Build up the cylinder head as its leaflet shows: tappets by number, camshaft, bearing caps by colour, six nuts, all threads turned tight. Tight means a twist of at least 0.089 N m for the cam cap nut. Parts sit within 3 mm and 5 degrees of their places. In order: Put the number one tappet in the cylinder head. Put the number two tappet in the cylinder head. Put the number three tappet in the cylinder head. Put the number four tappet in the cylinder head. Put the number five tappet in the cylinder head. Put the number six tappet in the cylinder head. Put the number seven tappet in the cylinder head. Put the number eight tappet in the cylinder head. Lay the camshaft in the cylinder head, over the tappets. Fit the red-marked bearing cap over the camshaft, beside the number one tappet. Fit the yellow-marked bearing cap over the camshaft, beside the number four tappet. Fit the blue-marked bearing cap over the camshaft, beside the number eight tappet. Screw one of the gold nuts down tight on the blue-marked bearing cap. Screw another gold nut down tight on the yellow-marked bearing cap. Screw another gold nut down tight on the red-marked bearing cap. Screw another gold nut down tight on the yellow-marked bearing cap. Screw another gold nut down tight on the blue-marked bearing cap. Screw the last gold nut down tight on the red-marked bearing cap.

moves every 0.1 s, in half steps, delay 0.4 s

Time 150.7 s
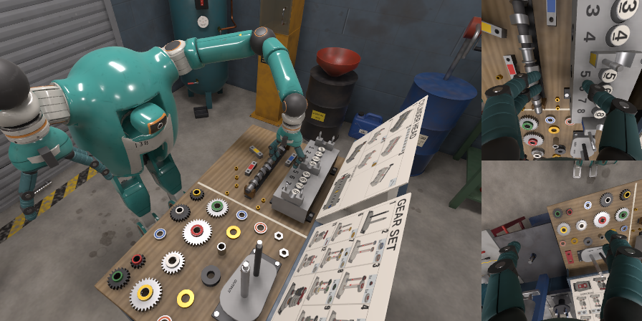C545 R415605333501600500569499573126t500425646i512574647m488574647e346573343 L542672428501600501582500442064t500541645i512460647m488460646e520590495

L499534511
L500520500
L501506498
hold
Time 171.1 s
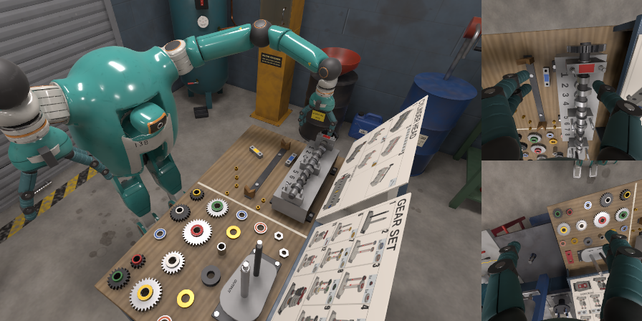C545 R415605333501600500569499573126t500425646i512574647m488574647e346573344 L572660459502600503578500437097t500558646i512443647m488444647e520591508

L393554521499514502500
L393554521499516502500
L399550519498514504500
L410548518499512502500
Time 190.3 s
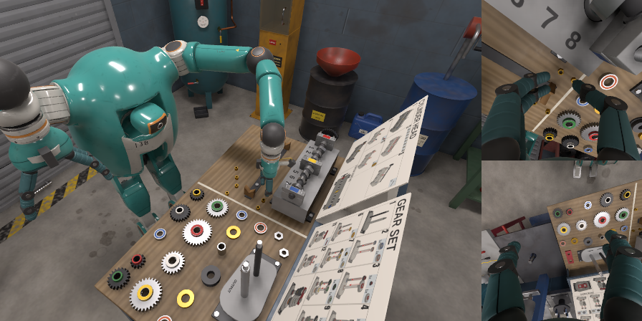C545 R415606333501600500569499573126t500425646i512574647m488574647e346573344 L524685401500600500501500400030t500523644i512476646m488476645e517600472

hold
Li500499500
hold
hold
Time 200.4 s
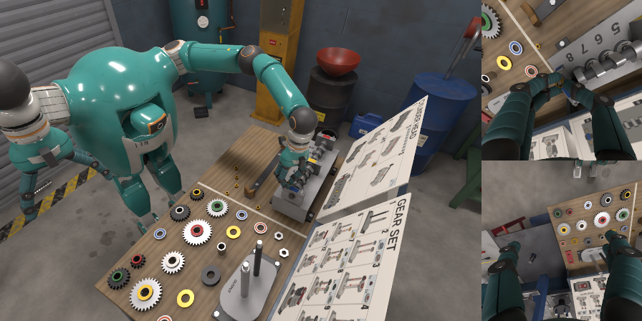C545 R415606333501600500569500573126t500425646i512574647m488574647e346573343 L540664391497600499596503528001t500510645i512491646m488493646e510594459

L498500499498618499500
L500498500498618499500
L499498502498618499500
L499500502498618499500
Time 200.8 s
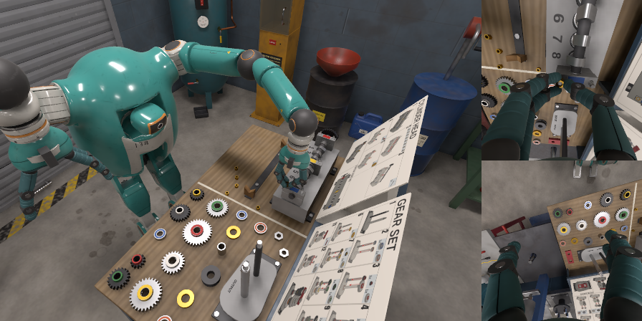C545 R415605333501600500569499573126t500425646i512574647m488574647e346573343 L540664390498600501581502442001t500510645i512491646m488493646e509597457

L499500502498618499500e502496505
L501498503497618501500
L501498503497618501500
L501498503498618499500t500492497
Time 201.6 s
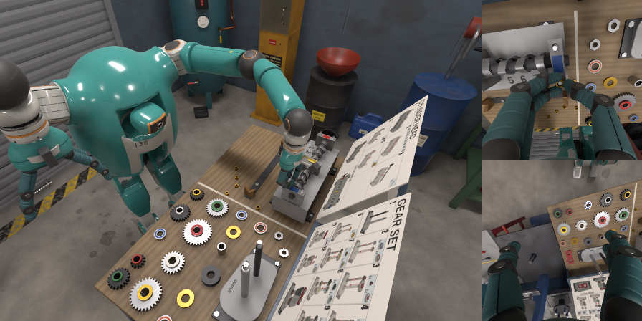C545 R415606333501600500569500573126t500425646i512574647m488574647e346573344 L539664391501600501426501433001t500511645i512492646m488493646e511598459

L503498504499618502500
L504498502500618500500
L504498502498610499500
L502498501498568499500
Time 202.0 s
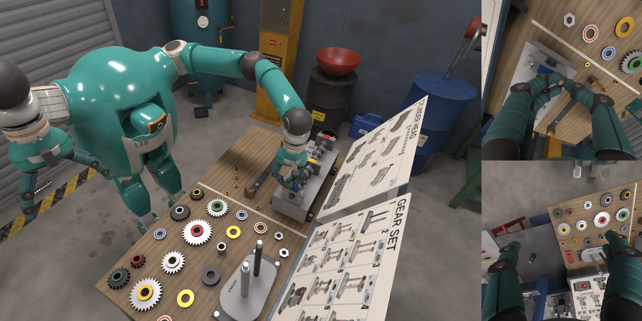C545 R415605333501600500569499573126t500425646i512574647m488574647e346573344 L539664391500600500401500517001t500511646i512492646m488493646e512600460

L502498501500526500500
hold
hold
L501498498500450500500t500494497i500504498m500503499
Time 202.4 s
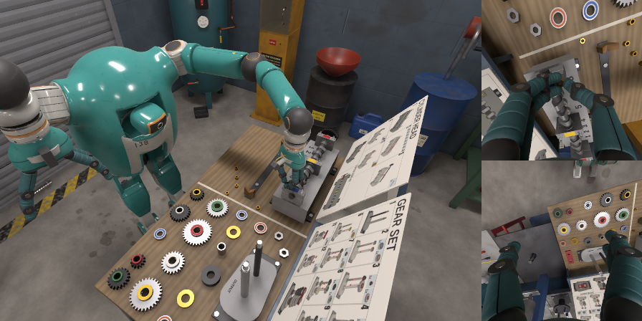C545 R415605333501600500569499573126t500425646i512574647m488574647e346573344 L539664392500600500445500583001t500511645i512492646m488493646e512601461

L499498497500402500500t500498499i500501500m500501500e499488497
L499496497500386500500t500501500i500499500m500499500
L501496498500386500500t500502500i500497500m500498500
L501494498500386500500t500503500i500496500m500497500
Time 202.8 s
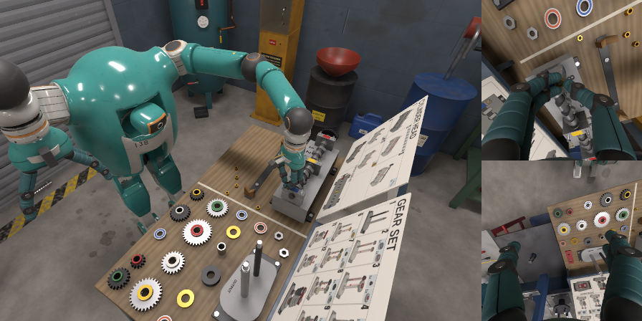C545 R415605333501600500569499573126t500425646i512574647m488574647e346573344 L539664392500600500445500584001t500510645i512491646m488493646e512601461

L501496498500386500500t500503500i500495500m500496500
L499498497502386501500t500504500i500495501m500494500
L500500496502386501500t500503499
L502500496501386498500m500496500
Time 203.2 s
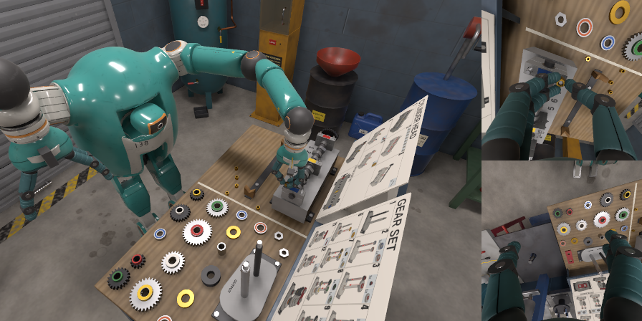C545 R415605333501600500569499573126t500425646i512574647m488574647e346573343 L539663391500600500401500515006t500513646i512490646m488491646e512600461

L503500499501386498500
L502500501500386500500e496490494
L502500501502386501500t500499500
L503498499500386500500
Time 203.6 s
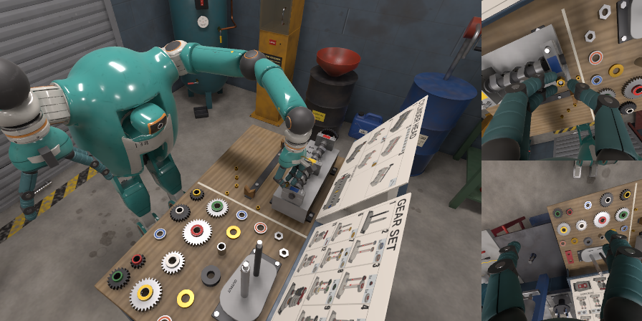C545 R415606333501600500569500573126t500425646i512574647m488574647e346573343 L539663391500600500425500434015t500517645i512485647m488486646e511599460

L502502501500384500500
L502500501500386500500
L502500501502388501500
L501500503502386501500
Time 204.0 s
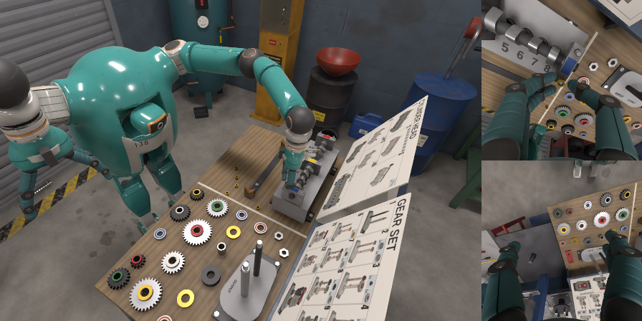C545 R415605333501600500569500573126t500425646i512574647m488574647e346573344 L540662391500600500501500400016t500517645i512484647m488484646e510597459

L501500503502386501500
L499500502500386500500
L499500502501386498500
L501500503502386501500e495484497
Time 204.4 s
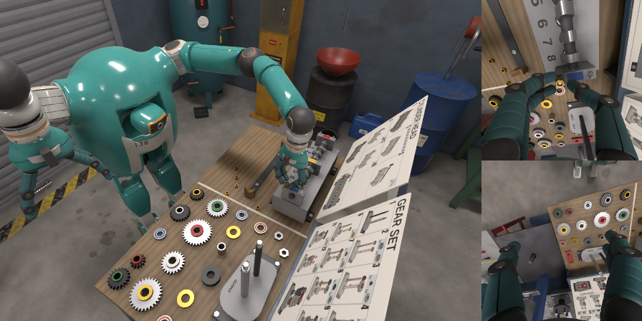C545 R415605333501600500569500573126t500425646i512574647m488574647e346573344 L540663391500600500576500436015t500517645i512484647m488484646e510596459

L499500502502386501500
L497500501500386500500
L497500501500386500500
L499502502502386501500
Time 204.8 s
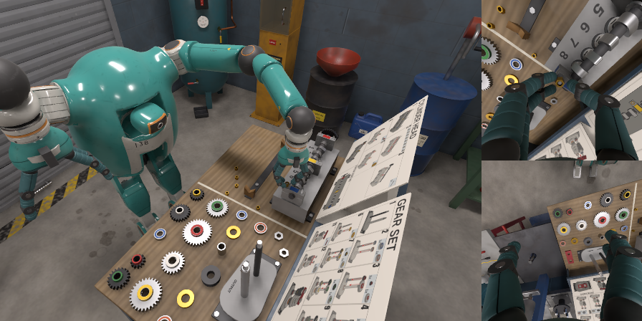C545 R415605333501600500569500573126t500425646i512574647m488574647e346573344 L540663391500600500599500516015t500517645i512484647m488484646e510594459

L497504501502394501500
L498502499500434500500
L500500500500476500500
hold
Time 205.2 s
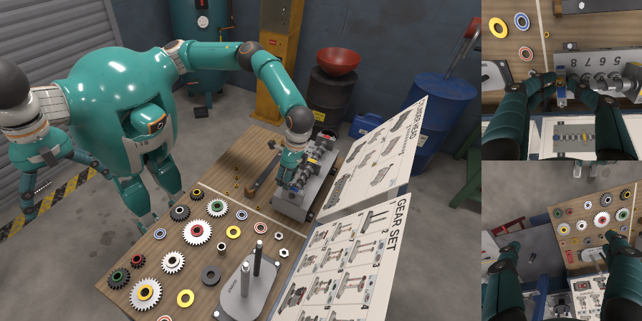C545 R415605333501600500569500573126t500425646i512574647m488574647e346573343 L540663392500600500552500585015t500517645i512484647m488484646e509591459

hold
L500502500500486500500t500497501i500505500m500504500
L497502501500470500500t500496501m500505500
L497500501500466500500t500496500i500506500
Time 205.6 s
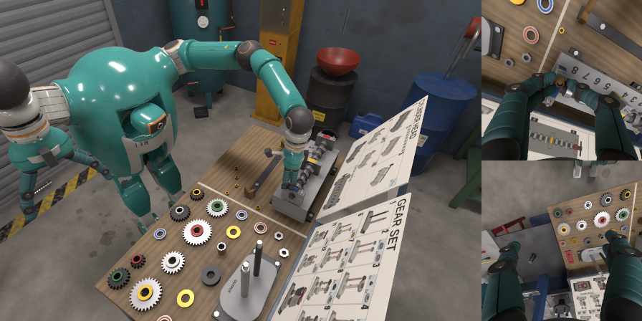C545 R415605333501600500569500573126t500425646i512574647m488574647e346573343 L540663392500600500514500599015t500517645i512484647m488484646e509590458

L500498500501472498500t500494500i500506500m500505500
L500500500t500494500i500506500m500499500
L500500500500508500500t500497500i500500499m500499500
L502500501499554502500t500497498i500503498m500503499
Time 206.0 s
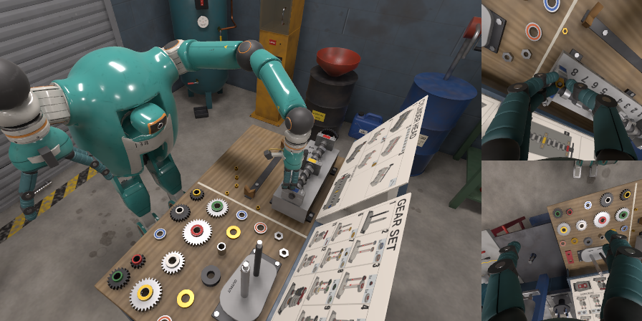C545 R415606333501600500569500573126t500425646i512574647m488574647e346573343 L539664392500600500499500600009t500514646i512488647m488487647e508590458

L503502499499596502500t500494496i500506497m500507497
L503502499500614500500t500492496i500508497m500508497
L503500499500618500500
L503500499498620499500
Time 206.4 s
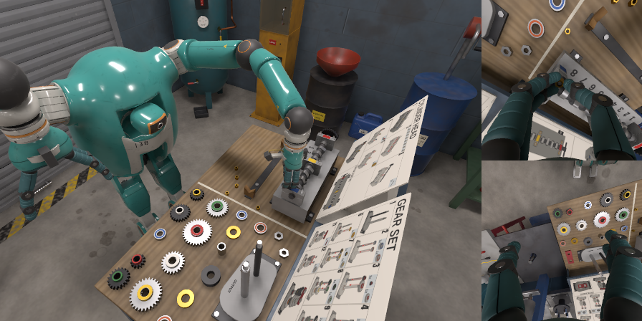C545 R415605333501600500569500573126t500425646i512574647m488574647e346573343 L539663392500600500499500600005t500511646i512490647m488488647e508589458

L501500498498618499500
L501500498500618500500
L501500498500618500500
L501500498500618500500
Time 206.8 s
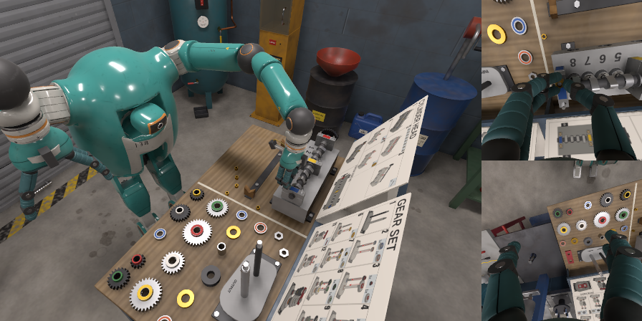C545 R415606333501600500569500573126t500425646i512574647m488574647e346573343 L540664392500600500575500566002t500510645i512492646m488491646e509593459

L501500498500618500500e499504497
L499500497499620502500
L498498499497620501500
L498500499498620499500
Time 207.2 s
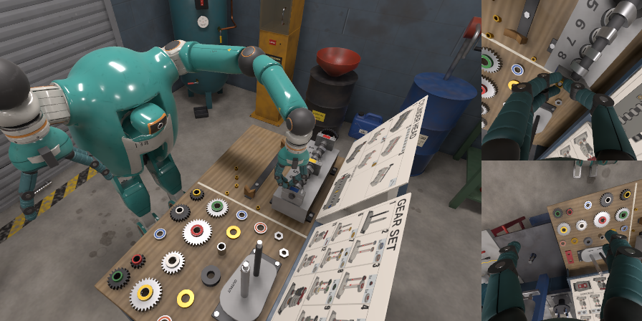C545 R415605333501600500569500573126t500425646i512574647m488574647e346573343 L540664391500600500599500483002t500510645i512492646m488491646e510595459

L498500499498618499500
L497498501500618500500
L499500502500618500500
L499500502500618500500
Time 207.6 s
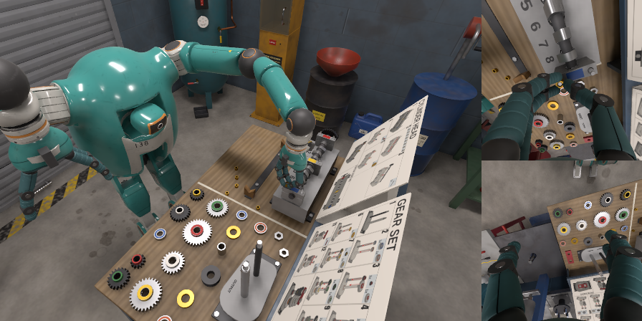C545 R415605333501600500569499573126t500425646i512574647m488574647e346573343 L540664390500600500548500412002t500510645i512493646m488491646e510597459

L499498502498618499500
L498500504497618501500e503500504
L500500504499618502500t500491496i500504498m500504499
L500500504500618500500
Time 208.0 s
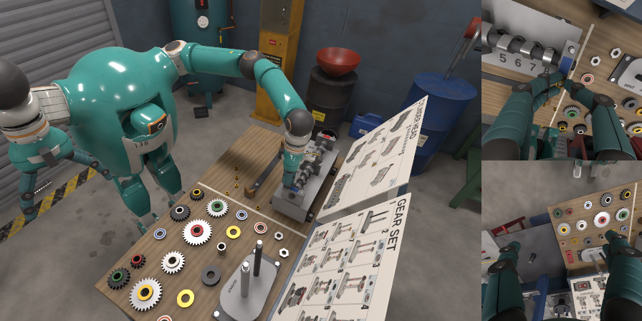C545 R415605333501600500569499573126t500425646i512574647m488574647e346573343 L539664390500600500462500408002t500511645i512493646m488491646e511598459

L500500504500620500500
L503500504500620500500
L503500504498618499500
L503500504498618499500
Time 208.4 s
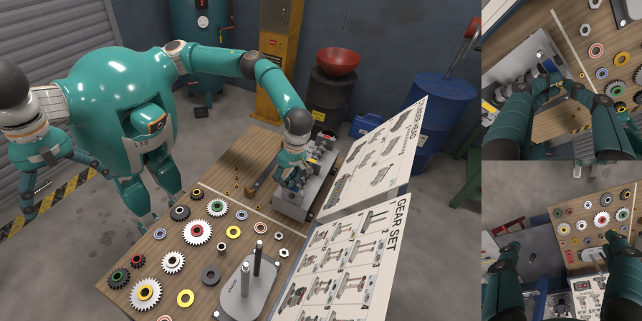C545 R415605333501600500569500573126t500425646i512574647m488574647e346573344 L539664391500600500404500472002t500511645i512493646m488491646e511599460

L503500504500610500500
L504500502500568500500
L502500501500524500500
L502498501500504500500
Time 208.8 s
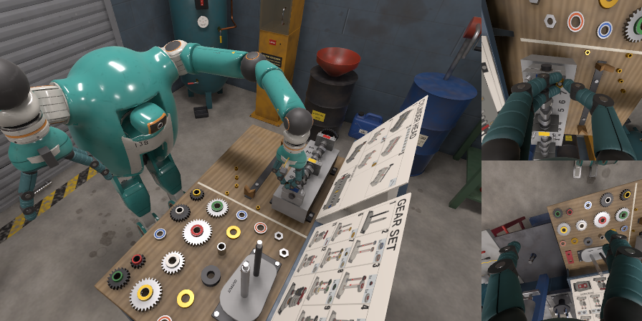C545 R415606333501600500569499573126t500425646i512574647m488574647e346573344 L539664391500600500418500558002t500510645i512492646m488491646e512601461

hold
hold
L501500498500450500500t500494497
L501500498500402500500t500498499i500501499m500501499
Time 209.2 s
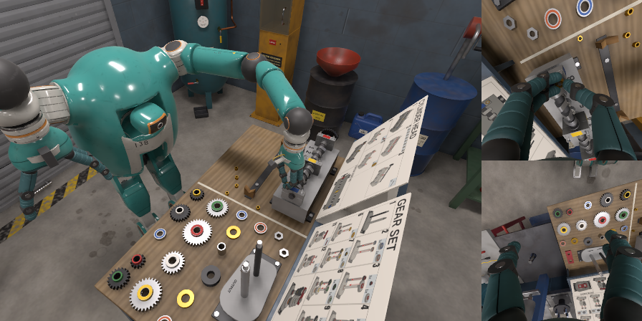C545 R415605333501600500569499573126t500425646i512574647m488574647e346573344 L539664392500600500449500586001t500510645i512492646m488491646e512601461

L501498498500386500500t500501500i500499500m500499500e498488495
L501496498502386501500t500502500i500497500m500498500
L501496498502384501500t500503500i500496500m500496500
L501496498501384498500t500503500i500495500m500495500
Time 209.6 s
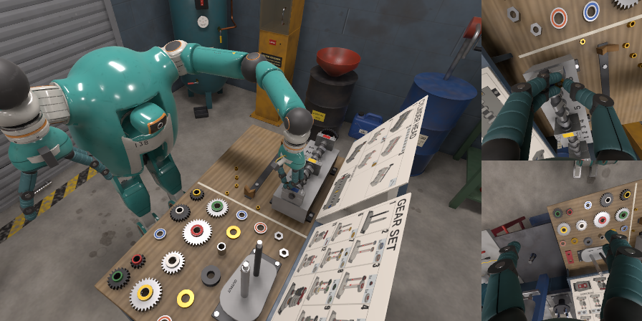C545 R415605333501600500569500573126t500425646i512574647m488574647e346573344 L539664391500600500430500571001t500510645i512492646m488491646e512601461

L501498498501384498500t500504499i500494500
L502498496500386500500t500504500
L502500496500386500500t500502500m500498500
L501500498500386500500
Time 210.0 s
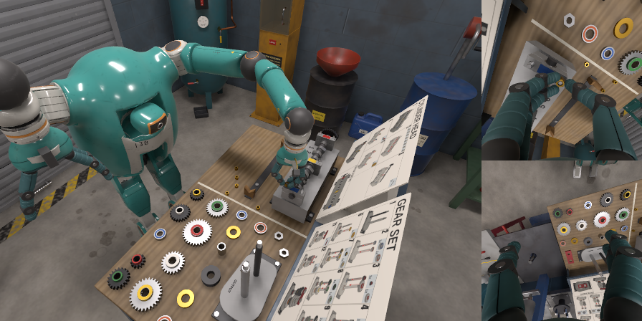C545 R415605333501600500569500573126t500425646i512574647m488574647e346573344 L539663391500600500400500493008t500514646i512489646m488488646e512600460

L500500500500386500500
L502500501502386501500
L503500499502386501500e494488493
L503500499501386498500
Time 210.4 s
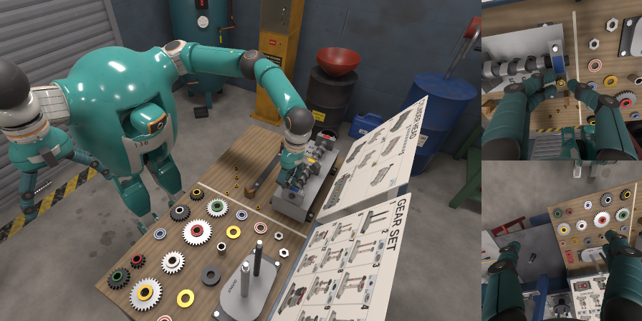C545 R415606333501600500569500573126t500425646i512574647m488574647e346573344 L539663391500600500440500420016t500517645i512484646m488485646e511599460

L502500501501386498500
L501498503500386500500
L501500503502386501500
L501500503502388501500
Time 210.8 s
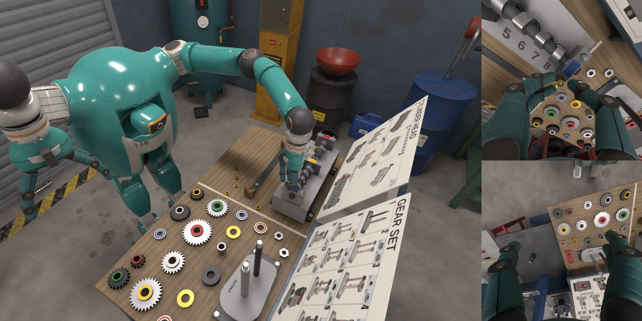C545 R415606333501600500569500573126t500425646i512574647m488574647e346573343 L540663390500600500522500402016t500517645i512484646m488484646e510597459

L501500503500386500500
L499500502500386500500
L499500502502388501500
L499500502502386501500
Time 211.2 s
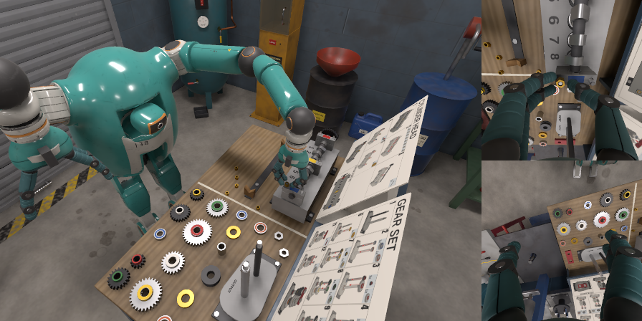C545 R415605333501600500569500573126t500425646i512574647m488574647e346573343 L540663391500600500589500454016t500517645i512484646m488484646e510595459

L499502502501386498500
L497502501501386498500
L497502501500386500500e492486494
L497504501500394500500
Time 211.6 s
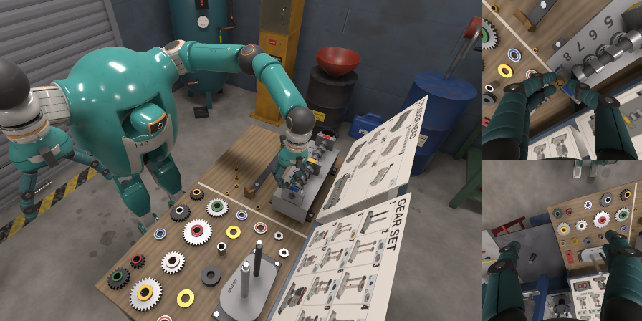C545 R415605333501600500569500573126t500425646i512574647m488574647e346573343 L540663391500600500593500537016t500517645i512484646m488484646e510594459

L500502500500434500500
L500504500502478501500
hold
L500498500500500500500
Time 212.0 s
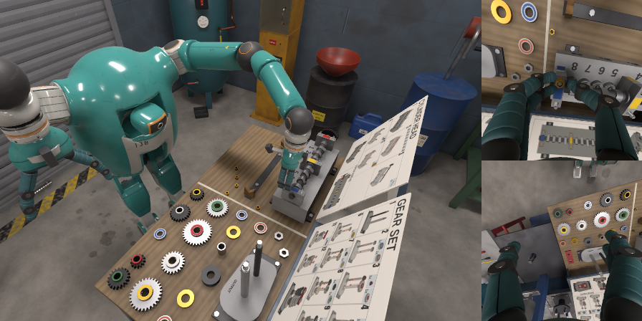C545 R415605333501600500569500573126t500425646i512574647m488574647e346573344 L540663392501600500533500594016t500517645i512484646m488484646e509591459

hold
L500500500500498500500t500496500i500503500m500503500
L498500499500484500500t500495500i500504500m500504500
L498500499500468500500t500495500
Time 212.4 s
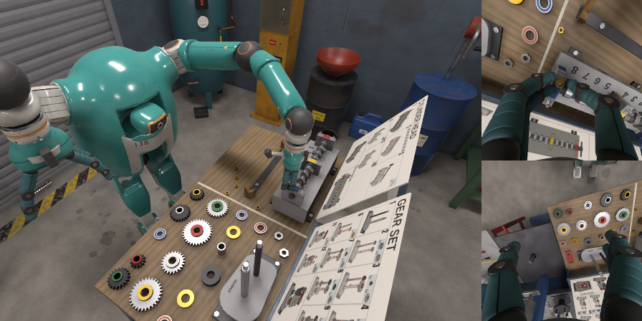C545 R415606333501600500569500573126t500425646i512574647m488574647e346573344 L540664392500600501515499599016t500517645i512484646m488484646e508591458

L500498500500466500500t500495500i500504500m500504500
L500500500500474500500t500495500i500504500m500504500
Lt500501500i500504500m500505500
L498500499500508500500t500501500i500499500m500505500
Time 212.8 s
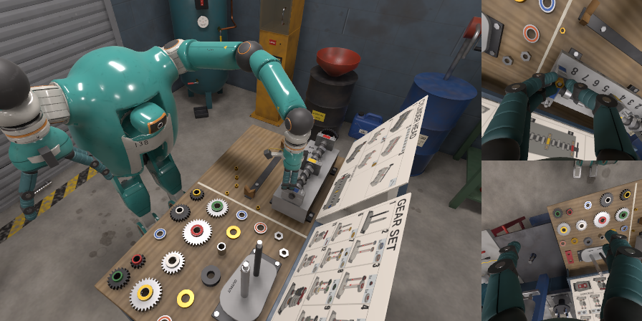C545 R415605333501600500569500573126t500425646i512574647m488574647e346573344 L539664392500600500506500600010t500513645i512486646m488486646e508591458

L500500500500552500500i500499500m500505500
L502500501497596501500t500499499i500500501m500503499
L502500501497616501500t500495498i500503499
L502500501500618500500t500492497i500506498m500505497
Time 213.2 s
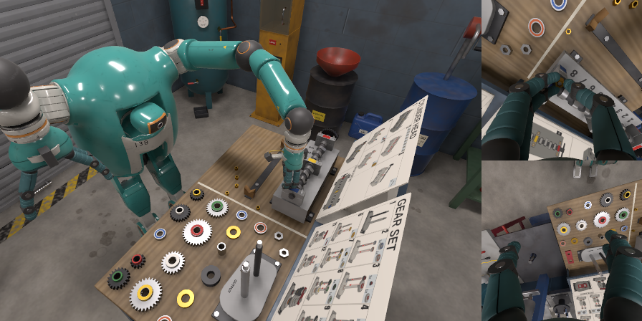C545 R415605333501600500569500573126t500425646i512574647m488574647e346573344 L539664392500600500491500600005t500512646i512490647m488490647e508590458

L503500499500618500500t500490496i500507497m500506497
L501500498498618499500m500507497
L501500498498618499500
L501500498500620500500
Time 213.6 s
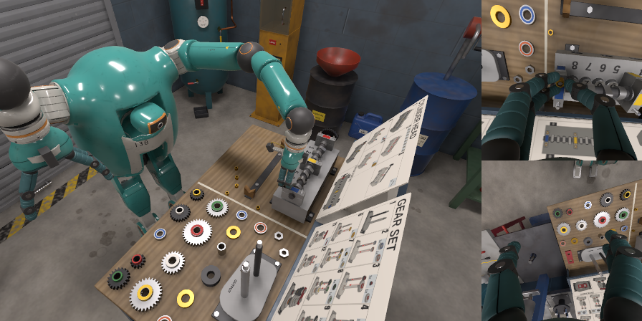C545 R415605333501600500569500573126t500425646i512574647m488574647e346573344 L540664392500600500558500581004t500512645i512490647m488491647e509592459

L501500498500620500500
L498500499498618499500
L498500499498618499500
L500500500498618499500
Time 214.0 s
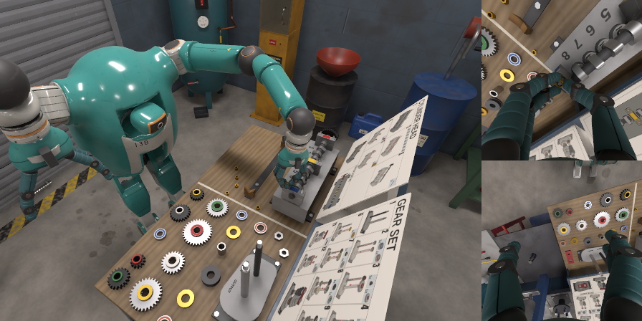C545 R415605333501600500569500573126t500425646i512574647m488574647e346573344 L540664391500600500600500506002t500510645i512491646m488492646e510595459

L500500500500618500500e501500498
L500500500500620500500
L499500502498620499500
L499498502498618499500
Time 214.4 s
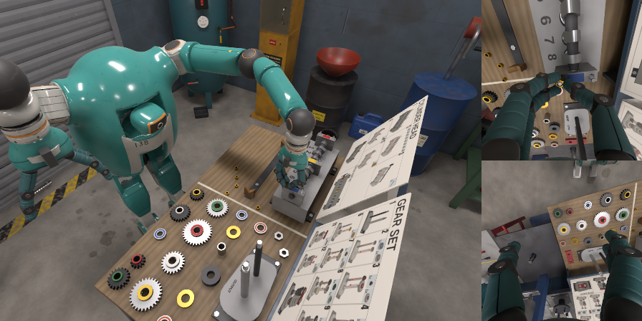C545 R415605333501600500569500573126t500425646i512574647m488574647e346573344 L540664390500600500567500426002t500510645i512491646m488492646e510597459

L499500502498618499500
L499500502498618499500
L501500503500618500500
L501500503500618500500
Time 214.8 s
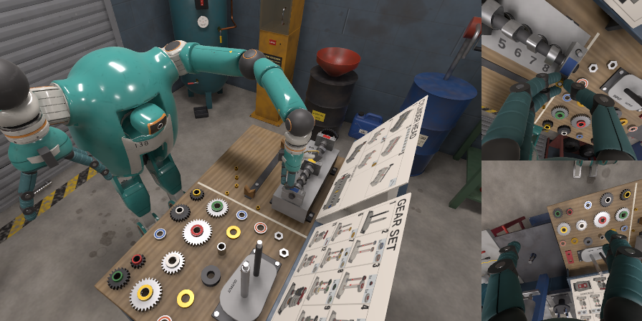C545 R415605333501600500569499573126t500425646i512574647m488574647e346573343 L539664390500600500483500401002t500510645i512491646m488492646e511598459

L501500503498618499500
L501500503498618499500
L501500503500618500500
L504498502500618500500e498500499
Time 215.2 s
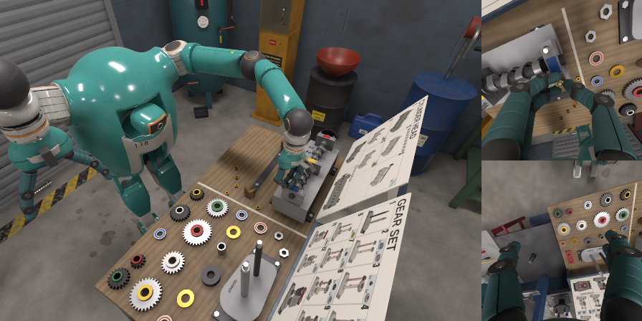C545 R415605333501600500569499573126t500425646i512574647m488574647e346573343 L539664391500600500412500452002t500511645i512491646m488493646e512599460

L504500502499620502500
L502500501497610501500
L502500501498568499500
L500498500500526500500
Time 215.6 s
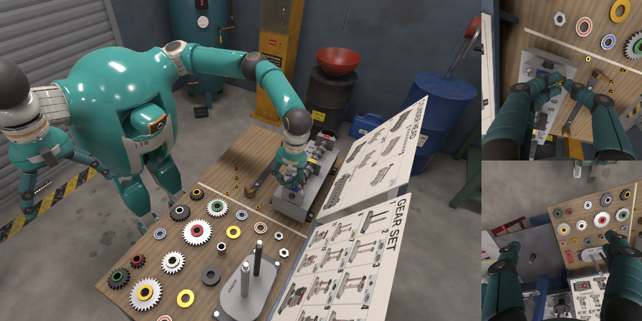C545 R415605333501600500569500573126t500425646i512574647m488574647e346573343 L539664391500600500407500538002t500511645i512491646m488493646e512601461

Lt500493497i500504499m500503499
Lt500494497i500503499m500502499
L500500500500490500500t500495498i500502499
L501500498500452500500t500498500i500501500m500501500
